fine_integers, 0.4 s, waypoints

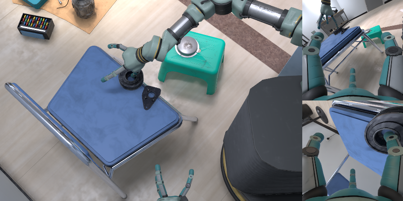R 724 -304 555, 67 -12 -74, -21 92 -34, 142, tips 0 -82 146, 75 43 144, -71 41 146. L 542 98 473, -1 -100 -7, -100 1 1, 142, tips 0 82 147, 71 -41 147, -71 -41 147. Camera 622 384 1878, -2 -38 -92, -100 4 0
72360,-30433,55537,-4235,23870,-3208,14210,0,-8197,14604,7540,4257,14427,-7119,4138,14639,54180,9816,47259,12531,-12626,11601,14210,0,8202,14656,7109,-4106,14652,-7110,-4105,14652

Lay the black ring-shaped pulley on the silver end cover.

72262,-30230,56984,-4363,23593,-3414,12333,0,-6897,14704,6130,3515,14663,-6019,3538,14639,54183,9853,47248,12531,-12630,11610,14210,0,8202,14656,7110,-4106,14652,-7110,-4105,14652
